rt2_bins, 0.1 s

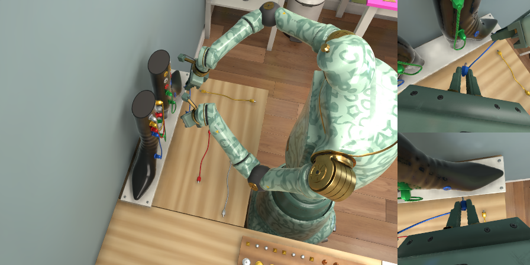R 586 -199 116, 37 4 -93, 10 -99 0, 14. L 543 -41 144, 42 -39 -82, -69 -72 0, 12. Base. Camera 348 730 1459, 9 -47 -88, -97 -22 2

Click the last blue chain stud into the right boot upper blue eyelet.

0 131 135 126 128 128 128 254 128 128 128 128 128 128 255 128 128 128
